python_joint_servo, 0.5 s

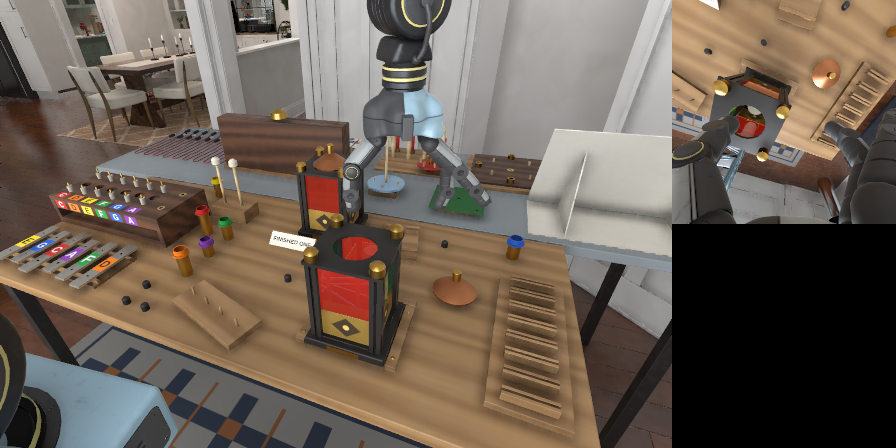R joints -14 27 -58 113 28 55 19, 541 -309 260, 1 -1 -100, 23 -97 1, 118, tips 0 -74 176, 30 125 157, 0 68 178, -30 125 157. Torso joints 482. Base. Camera 11 -362 541, 81 25 -53, 27 -96 -4
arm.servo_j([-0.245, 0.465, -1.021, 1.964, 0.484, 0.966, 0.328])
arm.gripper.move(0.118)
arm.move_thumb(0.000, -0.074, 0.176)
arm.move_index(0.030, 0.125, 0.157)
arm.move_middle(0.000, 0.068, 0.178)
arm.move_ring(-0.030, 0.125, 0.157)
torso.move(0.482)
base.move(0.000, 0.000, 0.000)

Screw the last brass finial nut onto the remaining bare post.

arm.servo_j([-0.208, 0.444, -0.964, 1.968, 0.453, 0.947, 0.160])
arm.gripper.move(0.084)
arm.move_thumb(0.000, -0.059, 0.176)
arm.move_middle(0.000, 0.047, 0.178)
arm.move_ring(-0.030, 0.124, 0.157)
